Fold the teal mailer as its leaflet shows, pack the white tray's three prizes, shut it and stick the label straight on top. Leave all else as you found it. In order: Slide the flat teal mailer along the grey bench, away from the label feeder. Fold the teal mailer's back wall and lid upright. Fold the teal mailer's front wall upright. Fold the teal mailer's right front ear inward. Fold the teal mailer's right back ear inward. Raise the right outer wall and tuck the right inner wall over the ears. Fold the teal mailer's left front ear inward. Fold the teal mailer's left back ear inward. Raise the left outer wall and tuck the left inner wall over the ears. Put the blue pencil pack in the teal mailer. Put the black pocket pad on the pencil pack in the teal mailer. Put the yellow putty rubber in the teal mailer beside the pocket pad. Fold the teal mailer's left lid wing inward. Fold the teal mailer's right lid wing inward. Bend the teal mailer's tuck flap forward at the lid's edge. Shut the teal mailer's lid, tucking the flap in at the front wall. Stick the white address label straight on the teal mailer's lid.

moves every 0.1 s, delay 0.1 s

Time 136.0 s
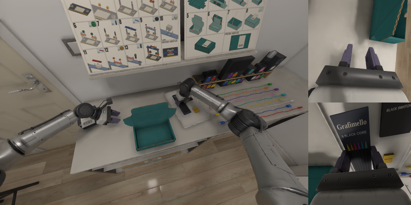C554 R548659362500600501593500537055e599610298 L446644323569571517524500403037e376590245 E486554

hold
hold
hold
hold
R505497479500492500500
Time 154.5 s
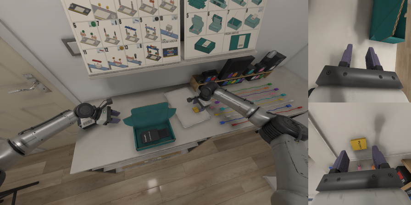C554 R579661354499600500463500593062e623602287 L446644323569571517524500403037e376590245 E486554

hold
R499500500
hold
hold
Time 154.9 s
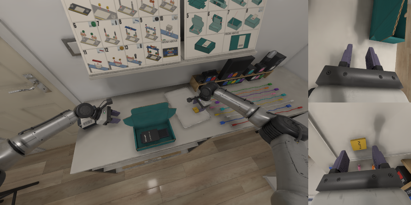C554 R578661354500600500463500593062e622602287 L446644323569571517524500403037e376590245 E486554

hold
R498510499
R496521499
R496526499
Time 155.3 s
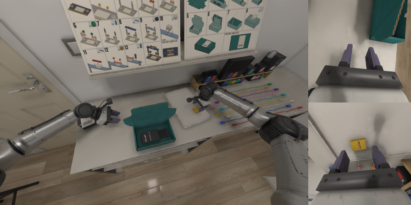C554 R578662354499600500463500593062e622603287 L446644323569571517524500403037e376590245 E486554

R498523499
R500514500
hold
hold
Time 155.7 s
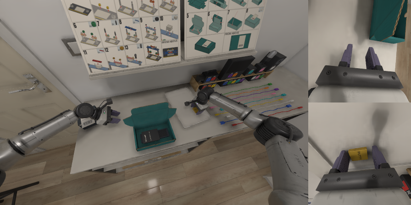C554 R577671354500600500463500593062e620607287 L446644323569571517524500403037e376590245 E486554

R500500500500500500478
hold
hold
hold
hold
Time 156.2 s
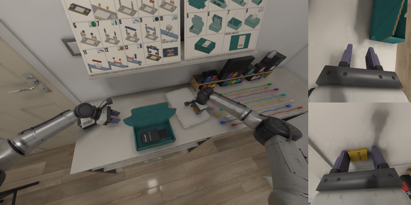C554 R577671354499600500463500593056e620607287 L446644323569571517524500403037e376590245 E486554

hold
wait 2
R500498500500500500496
R500489500
R500478500
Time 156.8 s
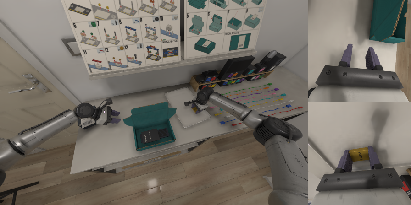C554 R577671354500600500463500593044e620607287 L446644323569571517524500403037e376590245 E486554

R500467501
R501464500
R500475500e505487501
R500491500
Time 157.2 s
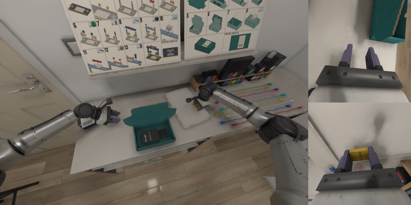C554 R577659354499600500463500593043e622602287 L446644323569571517524500403037e376590245 E486554

hold
hold
hold
hold
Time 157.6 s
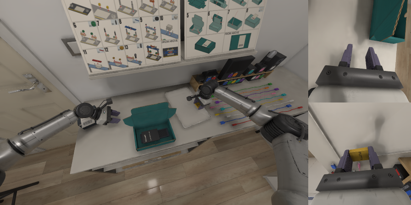C554 R577657354499600500463500593043e623600287 L446644323569571517524500403037e376590245 E486554

hold
R501500499
hold
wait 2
R497497479
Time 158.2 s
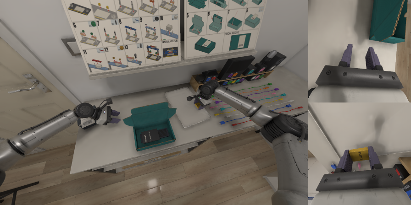C554 R577657354499600500463500593043e623600287 L446644323569571517524500403037e376590245 E486554

R494493458500501500500
R493491445500502500500
R493491445500502500500
R492491447499502500500
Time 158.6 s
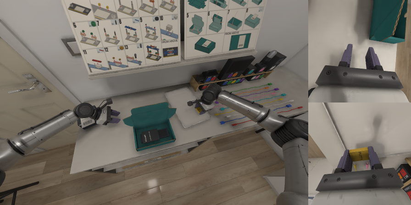C554 R576655340500600501464499593043e630599280 L446644323569571517524500403037e376590245 E486554

R490491449499502500500
R485493454499502500500
R477494461500502500500
R466496471500502501500
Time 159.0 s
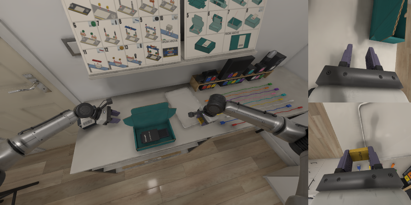C554 R572651320500600500467500594043e638596273 L446644323569571517524500403037e376590245 E486554

R457498479499502501500
R451500486499502500500e471515528
R447500490500502500500
R446500491500503500500
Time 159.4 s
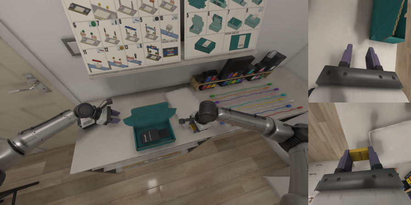C554 R556650310500600500470500595043e631600279 L446644323569571517524500403037e376590245 E486554

R446501491
R446501491500502500500
R447501492500502500500
R452503496500502501500
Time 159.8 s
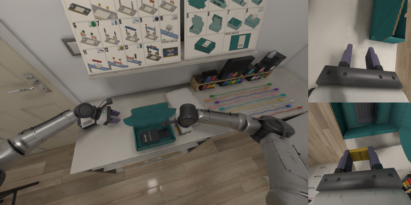C554 R534651306500600500473500596043e614608291 L446644323569571517524500403037e376590245 E486554

R459506502
R470513507500501500500
R479520510
R489530507
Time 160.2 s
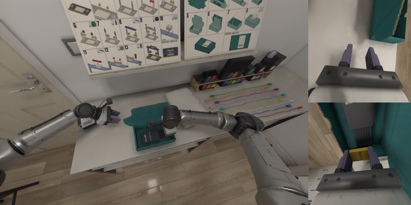C554 R516653306500600500475500597043e597614297 L446644323569571517524500403037e376590245 E486554

R496535503
R500531500
R501521500
R500510501
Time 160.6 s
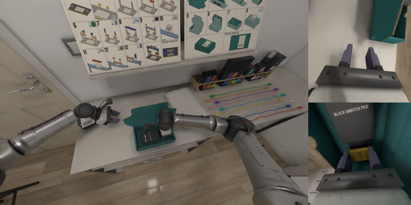C554 R513666308500600500475500597043e594619296 L446644323569571517524500403037e376590245 E486554

R500504500500500500540
R500500500500500500540
R500500499500500500540
R500500500500500500540
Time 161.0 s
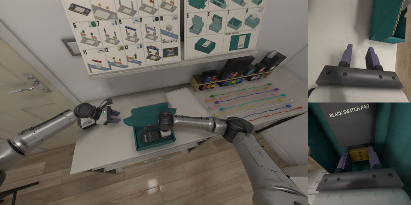C554 R513669308500600500475500597047e594620295 L446644323569571517524500403037e376590245 E486554

R500500500
hold
hold
hold
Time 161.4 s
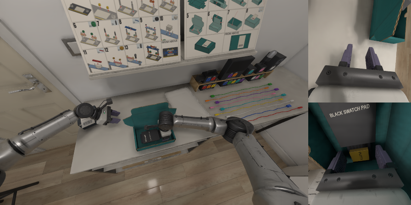C554 R513669308500600500475500597083e594620295 L446644323569571517524500403037e376590245 E486554

R500501500
R500506500
R500512500
R500515500
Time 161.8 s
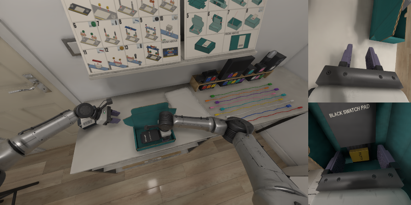C554 R513670308500600500475500597087e594621295 L446644323569571517524500403037e376590245 E486554

R500514500
R501511500
hold
hold
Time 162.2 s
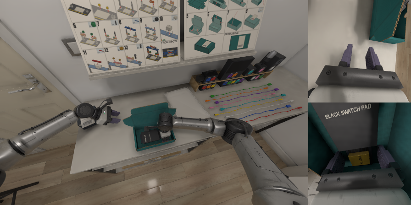C554 R513672308500600500475500597087e594622294 L446645323569571517524500403037e376590245 E486554

hold
L513500502
L525499502e510498513
L526499495e507495510
L516499486
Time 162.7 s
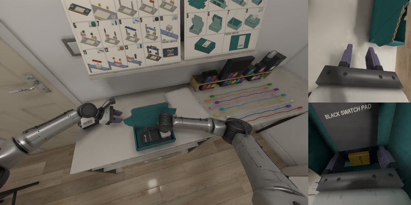C554 R513672308500600500475500597087e594622294 L451645323569571517524500403037e378590248 E486554

L510500480
L510499480
L514500482
L520500485
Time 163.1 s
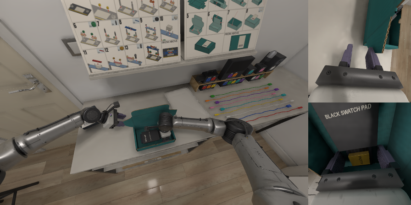C554 R513672308500600500475500597087e594622294 L456645317568571518525500403037e377588246 E486554

L525500491
L524500497e510495513
L524500501e513495516
L524500505e514497516
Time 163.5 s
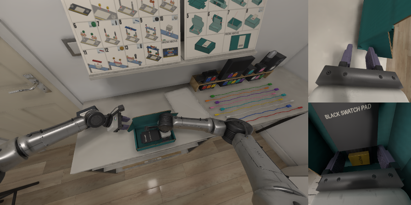C554 R513672308500600500476500597087e594622294 L463645313568571517524500403038e378587248 E486554

R500511499 L522500506e514500515
L520500506500500500487e513499514
L511500505
L503500504500500500475
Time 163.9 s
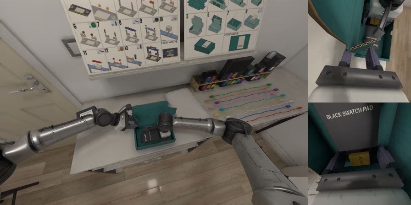C554 R513673309500600500476500597086e594622294 L472645315569571517524500403038e383587254 E486554

L499500505
L498500505
L498500504
hold
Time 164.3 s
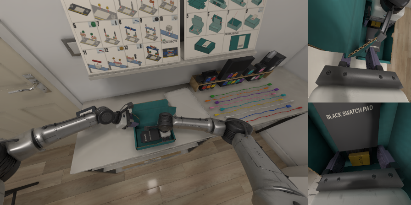C554 R513672309500600500476500597086e594622294 L473644317569571517524500403038e385587255 E486554

hold
L500501499500500500493
L500501499500500500503
L500501498500499500540
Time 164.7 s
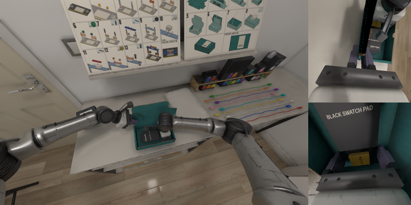C554 R513672309500600500476500597086e594622294 L472644318569571517524500403013e385587255 E486554

R500511498 L500501496500499500540
L500500494500500500540
L500500493500500500535
L498501492
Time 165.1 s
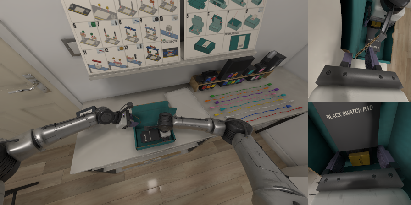C554 R513672309500600500476500597086e594622294 L473644317569570517524500403038e384587255 E486554

L489501490
L479500488
L473500487e483499481
L471501489e483499480
